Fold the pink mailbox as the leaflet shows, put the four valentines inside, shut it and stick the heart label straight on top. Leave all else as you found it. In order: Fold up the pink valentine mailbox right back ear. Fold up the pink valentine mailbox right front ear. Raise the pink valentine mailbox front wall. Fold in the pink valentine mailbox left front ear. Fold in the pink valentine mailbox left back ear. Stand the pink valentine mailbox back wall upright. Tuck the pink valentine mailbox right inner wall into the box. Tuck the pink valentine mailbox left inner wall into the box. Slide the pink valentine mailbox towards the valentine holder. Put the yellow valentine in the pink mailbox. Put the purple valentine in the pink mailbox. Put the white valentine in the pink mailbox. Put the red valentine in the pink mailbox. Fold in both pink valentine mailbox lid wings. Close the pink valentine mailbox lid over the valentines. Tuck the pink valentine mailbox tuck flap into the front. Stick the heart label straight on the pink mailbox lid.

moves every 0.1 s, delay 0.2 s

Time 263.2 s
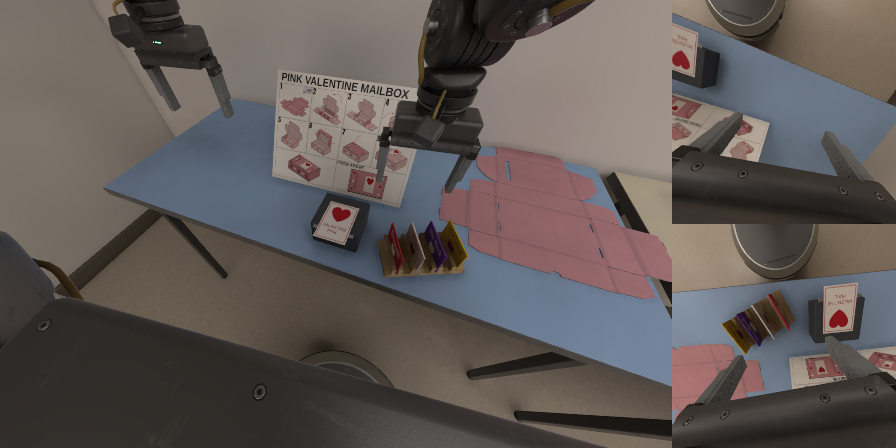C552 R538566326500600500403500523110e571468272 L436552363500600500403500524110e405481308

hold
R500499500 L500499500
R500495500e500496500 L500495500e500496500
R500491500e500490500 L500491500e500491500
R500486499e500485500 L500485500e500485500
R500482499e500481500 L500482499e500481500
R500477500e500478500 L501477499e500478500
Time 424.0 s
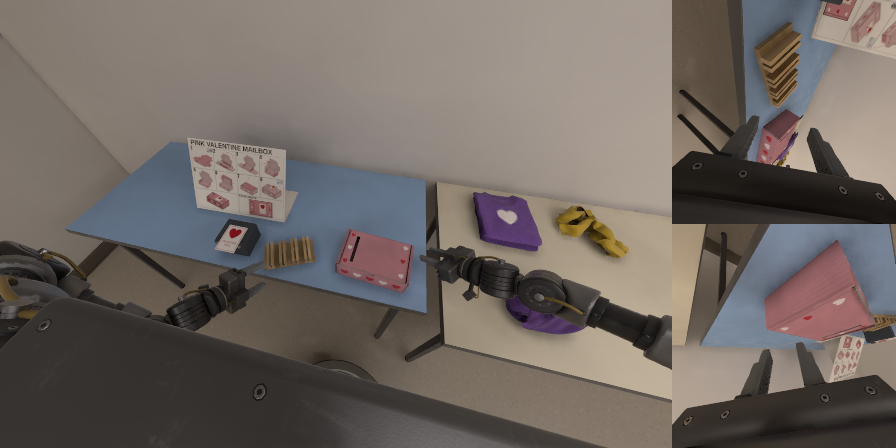C552 R576656342457561566418503443034e646588254 L444659327555547569513413548068e363585290

L446498509503498499475
L450503516503498500500
R500500500 L453509524503498500500e499495501
L456514532503498500500
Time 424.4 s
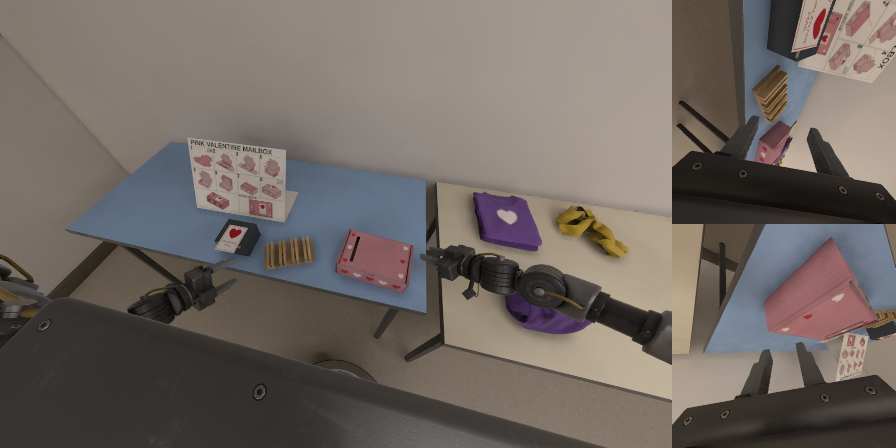C552 R576656343457563565417500444034e646587255 L422658330554543572511411545064e355574283

L461516534503498500500
L476512523
hold
hold
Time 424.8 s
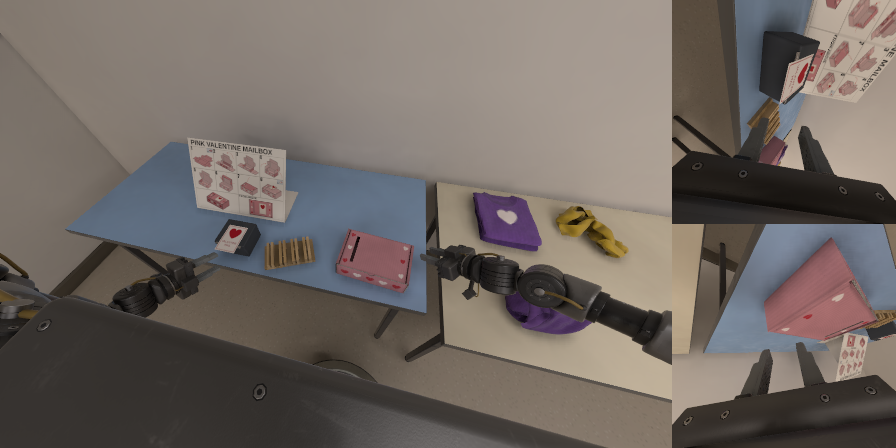C552 R576656343457563565417500444034e646587255 L404662341553540575510410542043e356574284

hold
L500500500
hold
hold
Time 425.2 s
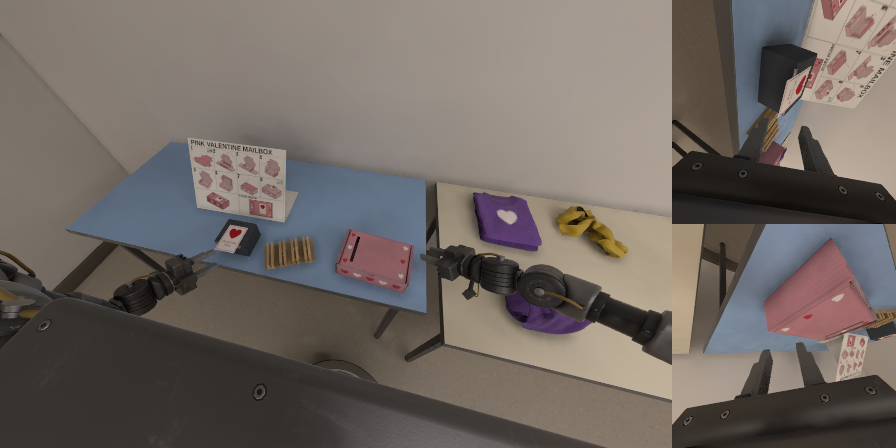C552 R576656343457563565417500444034e646587255 L402664343552540576510409541043e357576285

hold
hold
L501506512
L502513524
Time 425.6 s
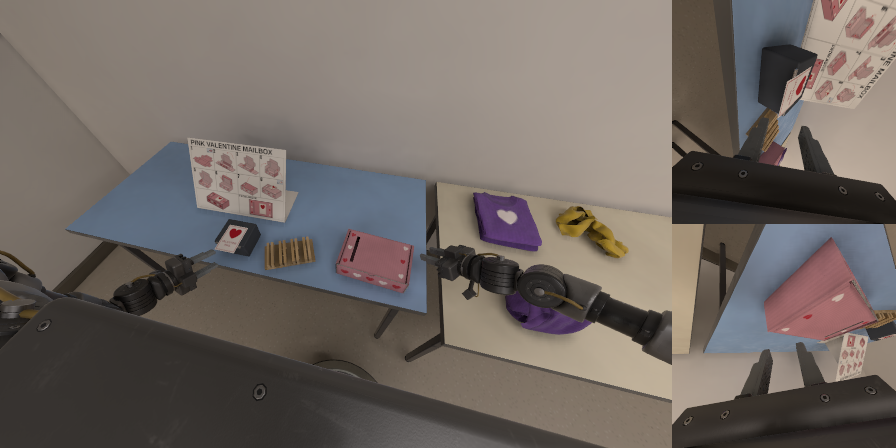C552 R576656343457563565417500444034e646587255 L402664343552540576510409541043e357576285

L504515529
L504512526
L504507522
L504503519
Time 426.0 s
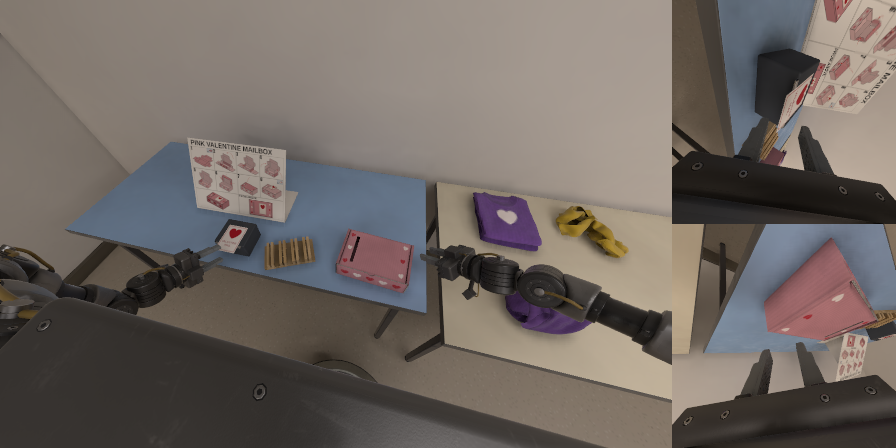C552 R576656343457563565417500444034e646587254 L403668352552540576510409541043e359580288

L502502512
hold
hold
L500500499500500500460
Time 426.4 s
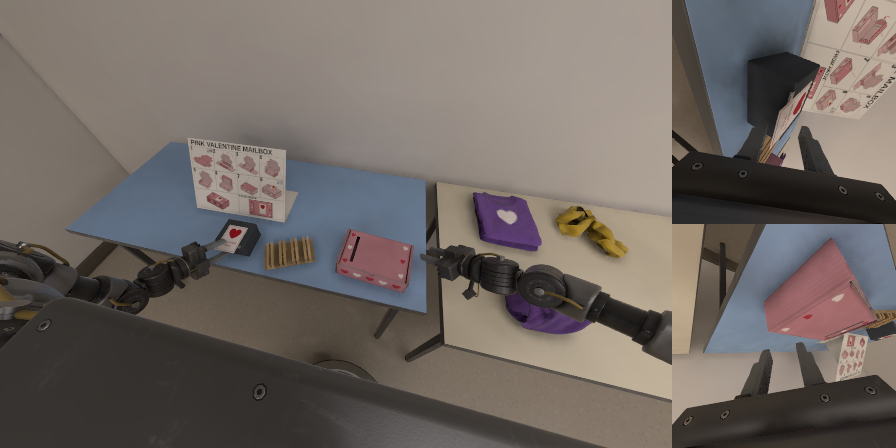C552 R576656343457563565417500444034e646587255 L404670358552540576510409541043e362582291

L500499499500500500460
L500499500500500500460
L500500500500500500461
hold
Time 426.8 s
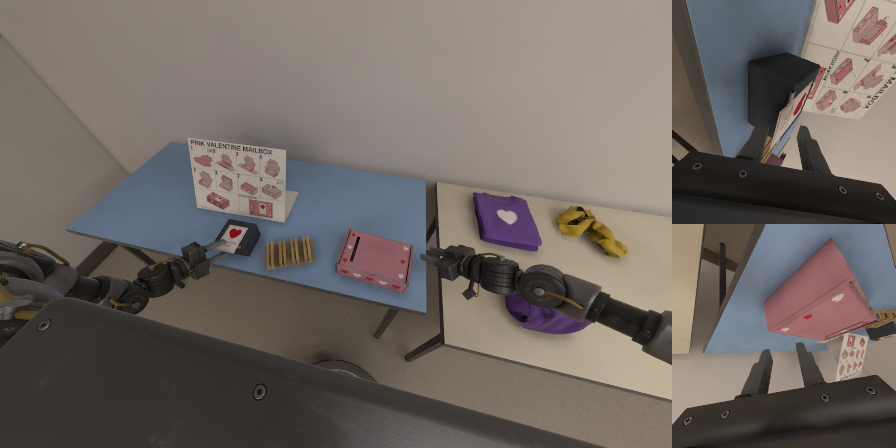C552 R576656343457563565417500444034e646587255 L404670358552540576510409541032e362582291

hold
hold
hold
hold
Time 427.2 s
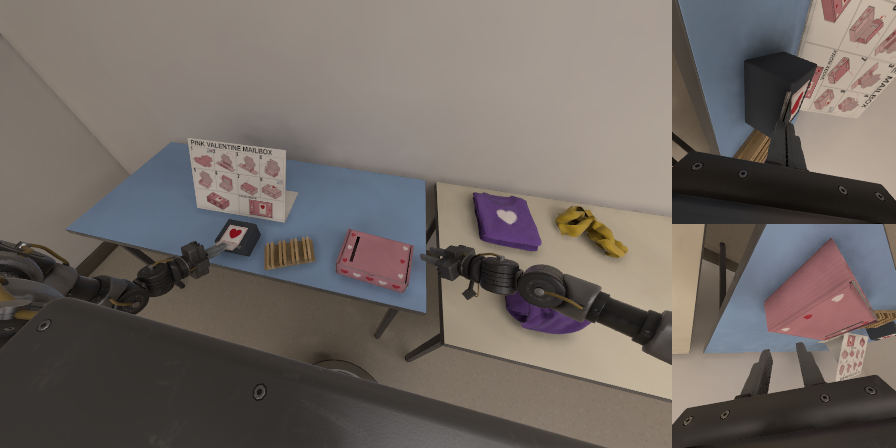C552 R576656343457563565417500444034e645587255 L403669359552539576509409540000e362582291

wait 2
L500496497
L499487495
L498471489
L496458482
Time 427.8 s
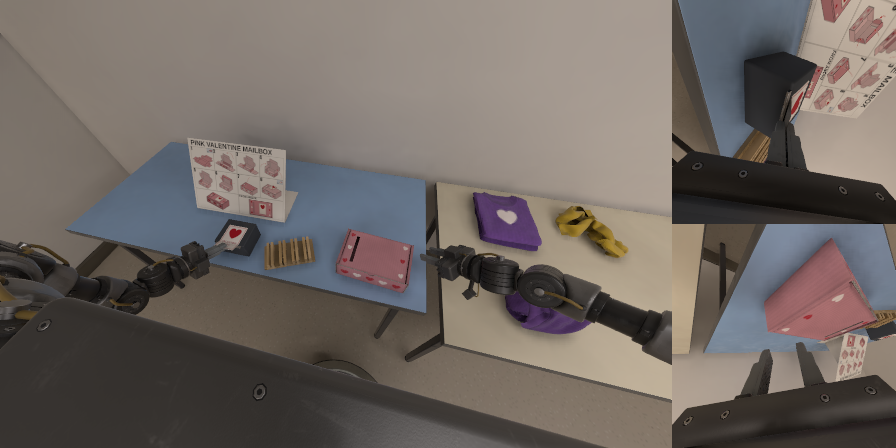C552 R576656343457563565417500444034e646587255 L404669359552539576509409540000e362582291

L498452479
L504454480
L519467485
L535481490
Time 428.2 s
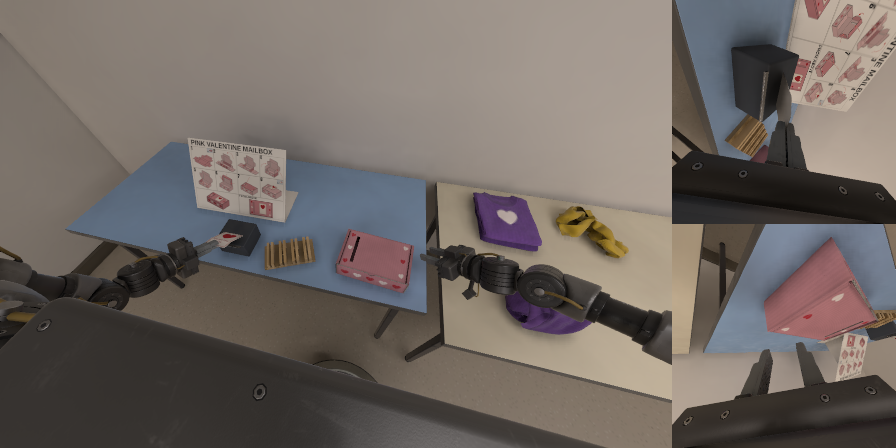C552 R576656343457563565417500444034e646587255 L403655353551540576510409541000e354568285

L549493494500502499500
L555499496e510517519
L558502497500502500500
L558501498500502500500
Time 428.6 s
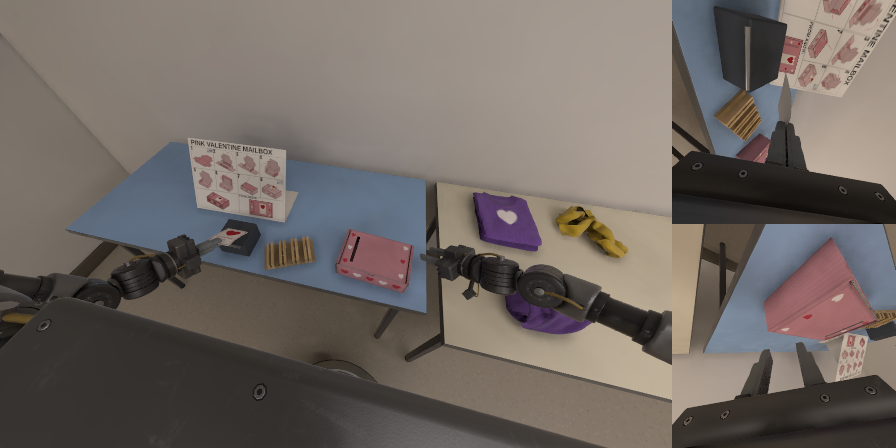C552 R576656343457563565417500444034e646587255 L415645348552540575510409541000e352563282

L558501497500502500500
L559501496
L558502496500501500500
L558502497500501500500e530534526
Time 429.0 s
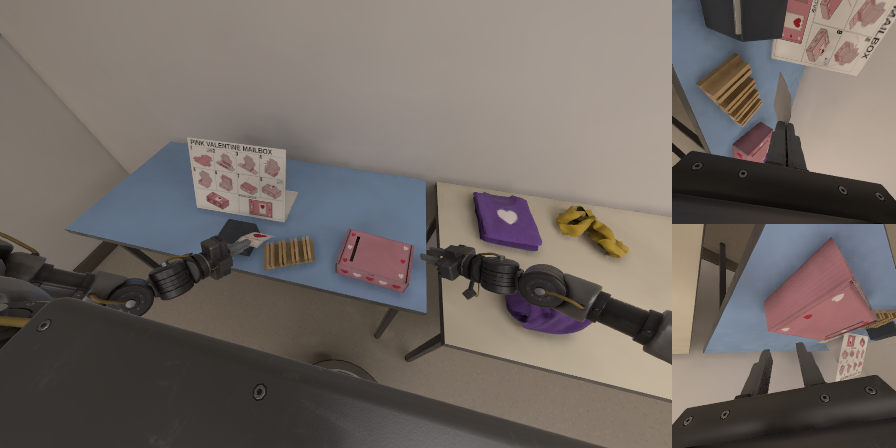C552 R576656343457563565417500444034e646587255 L438645347554540574511409541000e358572291

L558502497500502500500e534534526
L558501497e537535524
L557501497500501500500
L558501496500501500500
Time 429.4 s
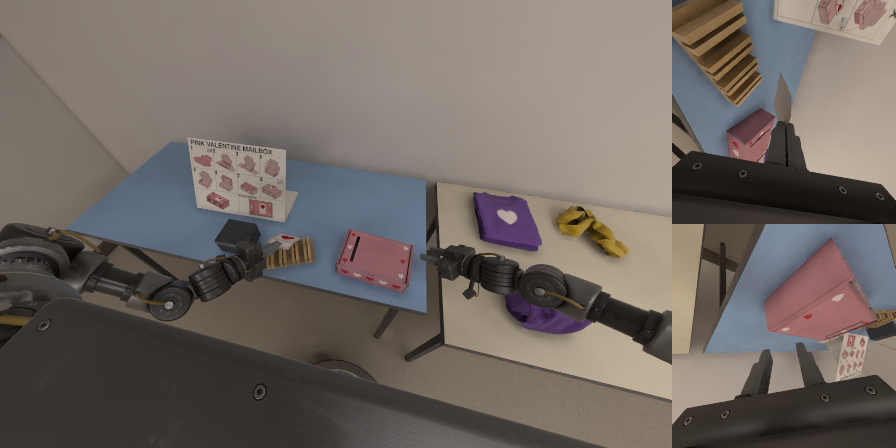C552 R576656343457563565417500444034e646587255 L461646345555540573512409541000e370586301

L559501496500502500500
L558501497e548530515
L558501497500502500500e551527515
L557501497e552525512
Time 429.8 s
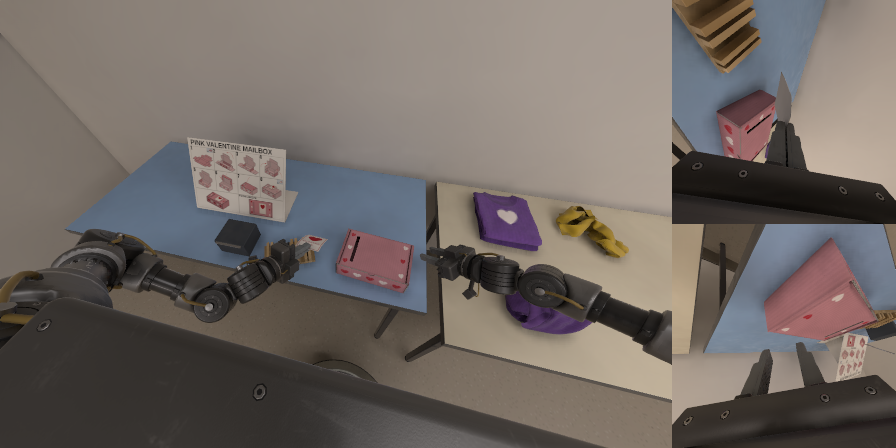C552 R576656343457563565417500444034e646587255 L484647344557540572512409541000e387601308

L558502497500501500500e553524509
L558501497500501500500e554520507
L557501496500501500500e553516505
R500500500 L557501497500502500500e552513504
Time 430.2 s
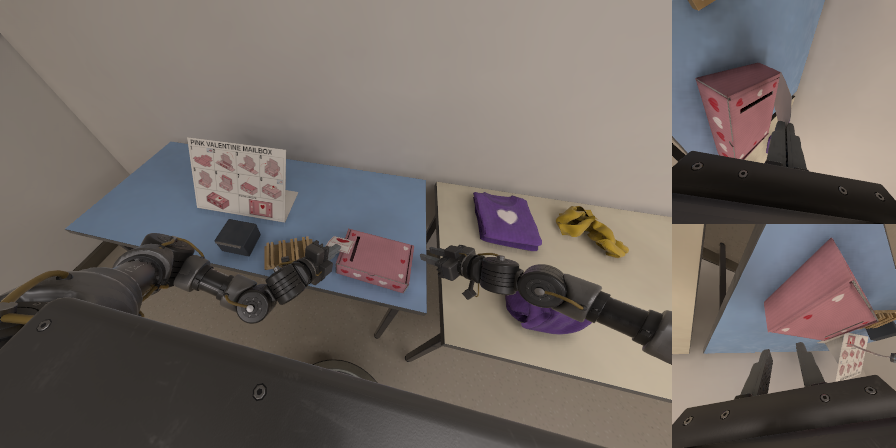C552 R576656343457563565417500444034e646587255 L508647343558540571513409540000e407611312

L557501497e551510503
L553503498e548507501
L536506502500501500500
L518510505
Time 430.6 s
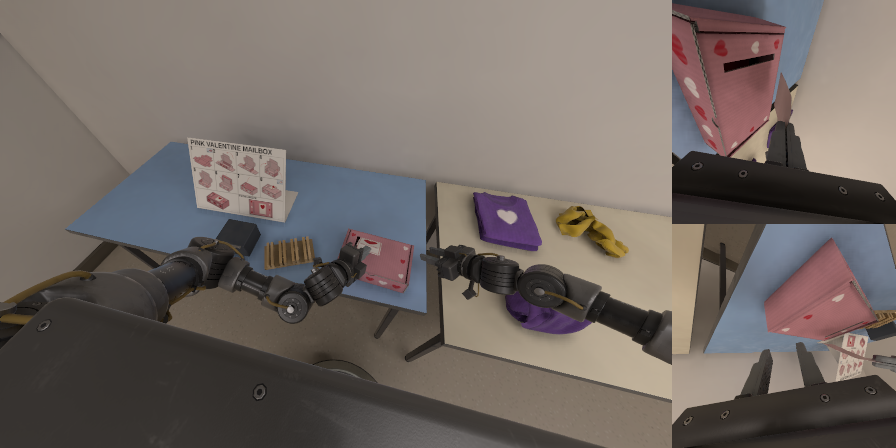C552 R576656343457563565417500444034e646587255 L531648341560540570514409540000e429617314

L504508505
L500504502
L499501500
hold
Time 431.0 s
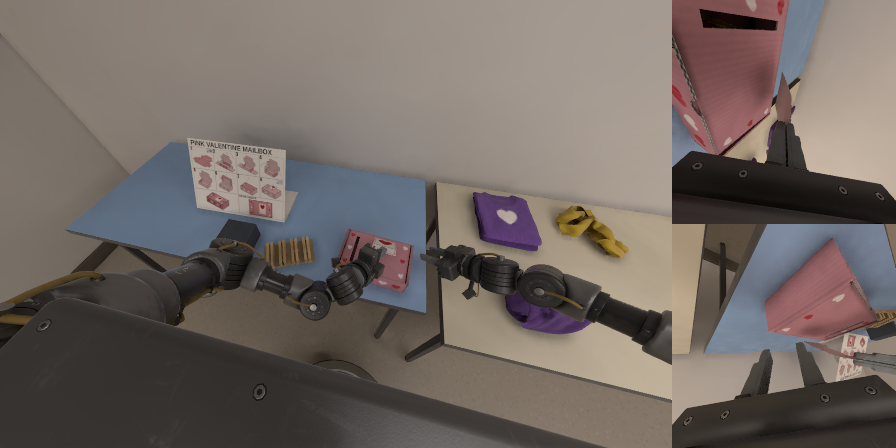C552 R576656343457563565417500444034e645587255 L541651343560540569514409540000e437618314

hold
R491501504498498499500 L500506502
R481502508497496498500 L500512504
R474502512496495497500 L499515501
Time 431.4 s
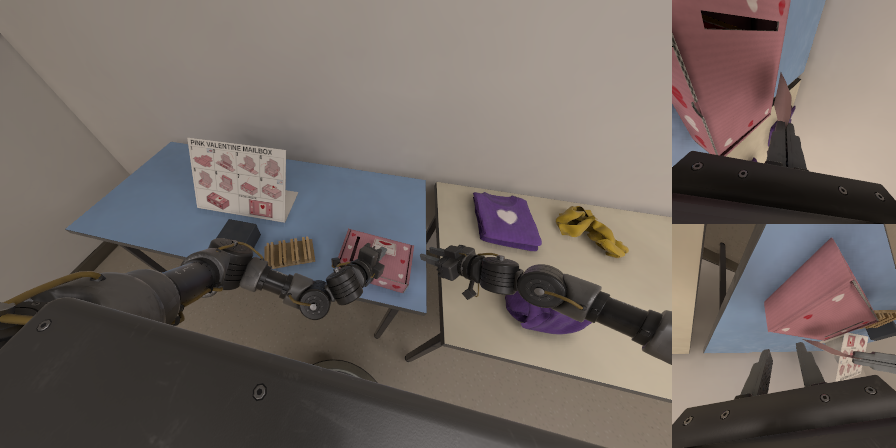C552 R576656343457563565417500444034e645587255 L541651343560540569514409540000e437618314

R475503512496495496500 L498513496500501500500
R476502511496495496500 L498512493
R476502510496495496500e484496528 L498512493
R476502510496495497500 L498513493
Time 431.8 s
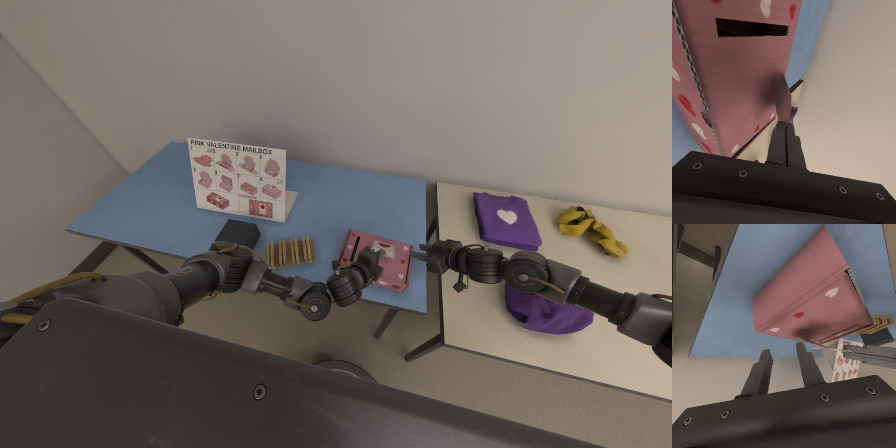C552 R568657346455568559420500439034e641588263 L541656343560540569514409540000e437619312

R476502511496494497500 L498514494
R476503511495494497500 L498513495
R476504510495495496500 L498513496500500500516
R475509510496495496500 L499508497
